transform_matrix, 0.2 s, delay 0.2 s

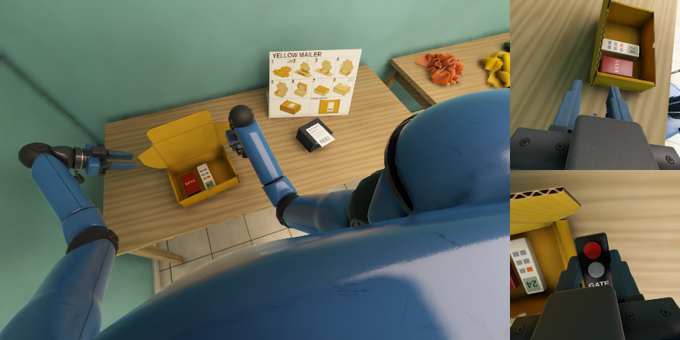R 563 -176 136, 25 0 -97, 0 -100 0, 39. L 618 216 200, 2 -74 -67, -100 -4 2, 35. Base. Camera 89 -26 831, 43 -20 -88, -42 -91 0
right matrix: 0.968 -0.005 0.251 0.563 -0.004 -1.000 -0.002 -0.176 0.251 0.001 -0.968 0.136; gripper: 0.039
left matrix: 0.039 -0.999 0.017 0.618 -0.667 -0.039 -0.744 0.216 0.744 0.018 -0.668 0.200; gripper: 0.035
base: 0.000 0.000 0.000

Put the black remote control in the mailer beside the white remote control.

right matrix: 0.966 0.041 0.255 0.552 0.038 -0.999 0.014 -0.080 0.255 -0.004 -0.967 0.133; gripper: 0.024
left matrix: 0.039 -0.999 0.018 0.618 -0.667 -0.039 -0.744 0.215 0.744 0.017 -0.668 0.200
